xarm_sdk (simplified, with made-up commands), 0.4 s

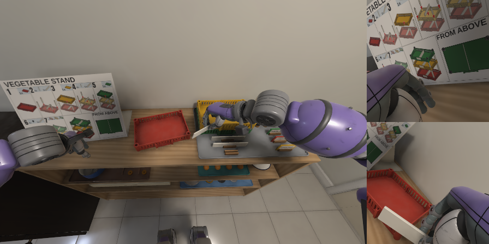R 400 -128 147, 6 18 -98, 84 53 15, 0, tips 15 40 124, 24 54 125, 6 54 125, -10 42 56. L 350 352 99, 0 0 -100, -76 -65 0, 27, tips 15 -26 124, 24 -68 125, 6 -67 125, -10 -41 66. Base. Head -4 50. Camera 105 -6 530, 64 -5 -76, -7 -100 0
right.set_servo_cartesian([399.5, -127.9, 147.2, 171.4, -6.6, 123.3])
right.set_gripper_position(0)
right.move_thumb(15.4, 39.9, 123.8)
right.move_index(24.1, 53.7, 124.6)
right.move_middle(6.4, 53.5, 125.0)
right.move_ring(-10.0, 42.3, 56.0)
left.set_servo_cartesian([350.1, 351.9, 98.7, 180.0, 0.1, -49.5])
left.set_gripper_position(235)
left.move_thumb(15.0, -25.8, 124.3)
left.move_index(23.8, -67.6, 125.2)
left.move_middle(6.0, -67.1, 125.0)
left.move_ring(-9.8, -40.6, 66.1)
base.move(0.0, 0.0, 0.0)
head.move(-4.2, 49.9)

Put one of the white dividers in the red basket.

right.set_servo_cartesian([426.3, -74.0, 146.7, 166.1, -7.8, 141.2])
right.move_thumb(17.2, 58.9, 115.6)
right.move_index(22.1, 45.8, 121.2)
right.move_middle(5.5, 43.8, 120.2)
right.move_ring(-10.0, 42.4, 55.9)
left.set_servo_cartesian([350.2, 351.9, 98.7, 179.9, 0.1, -49.5])
left.set_gripper_position(240)
left.move_thumb(14.7, -25.1, 124.3)
left.move_index(23.8, -67.4, 125.6)
left.move_middle(6.0, -66.9, 124.9)
left.move_ring(-9.9, -40.0, 66.2)
base.move(0.0, -0.1, 0.0)
head.move(-4.1, 49.8)
